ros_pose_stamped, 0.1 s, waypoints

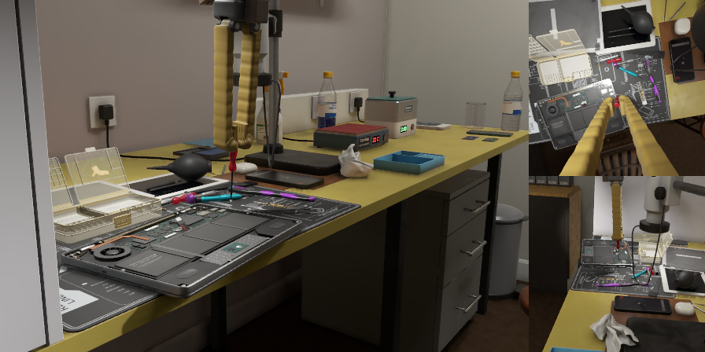R 816 -176 140, 9 -3 -100, -15 -99 2, 12. Camera 305 569 274, 51 -84 -22, -86 -52 0
pose: {position: {x: 0.8163, y: -0.1764, z: 0.1395}, orientation: {x: 0.996, y: -0.077, z: 0.044, w: 0.013}}
gripper: {position: 0.0118}

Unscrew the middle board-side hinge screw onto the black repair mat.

pose: {position: {x: 0.7862, y: -0.1851, z: 0.1390}, orientation: {x: 0.939, y: -0.343, z: 0.025, w: 0.004}}
gripper: {position: 0.0001}
